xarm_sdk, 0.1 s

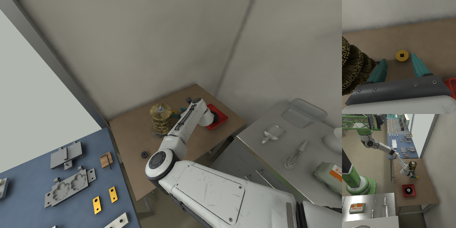R 910 -142 71, 81 13 -57, 16 -99 -1, 66. Base. Head -31 50. Camera 508 155 648, 55 -33 -77, -52 -86 0
arm.set_servo_cartesian([910.1, -141.9, 71.2, -179.1, -55.1, 8.3])
arm.set_gripper_position(594)
base.move(0.0, 0.0, 0.0)
head.move(-31.0, 50.0)

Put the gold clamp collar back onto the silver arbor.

arm.set_servo_cartesian([928.2, -146.9, 54.5, -180.4, -55.1, 9.7])
